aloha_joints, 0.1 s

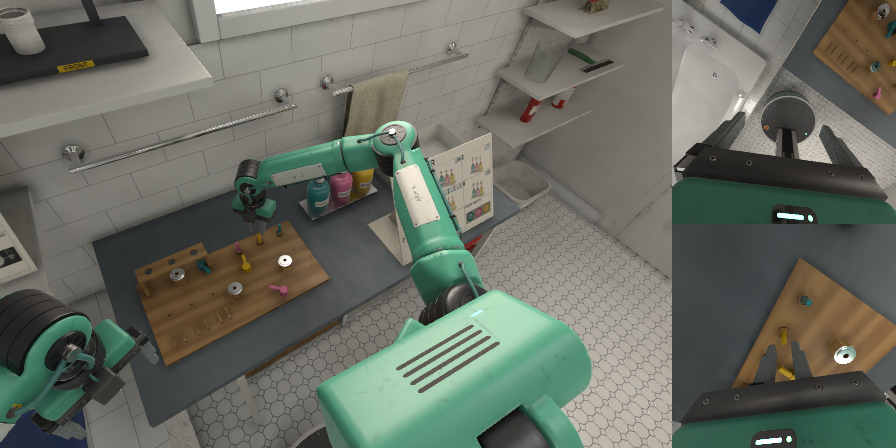R joints 100 49 -121 84 -81 67 -75, 648 -381 85, 0 0 -100, -96 -28 0, 22. L joints 111 38 -85 117 -67 99 -99, 453 122 371, 0 0 -100, 0 -100 0, 110. Torso joints 599. Base. Camera 149 98 957, 29 -56 -78, -84 -54 8
[1.938, 0.662, -1.476, 2.036, -1.166, 1.720, -1.723, 1.00, 1.743, 0.861, -2.114, 1.473, -1.409, 1.175, -1.306, 0.20, 0.599, 0.000, 0.000, 0.000]

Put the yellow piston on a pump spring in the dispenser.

[1.937, 0.661, -1.477, 2.035, -1.167, 1.720, -1.724, 1.00, 1.729, 0.858, -2.114, 1.466, -1.413, 1.164, -1.309, 0.20, 0.599, 0.000, 0.000, 0.000]
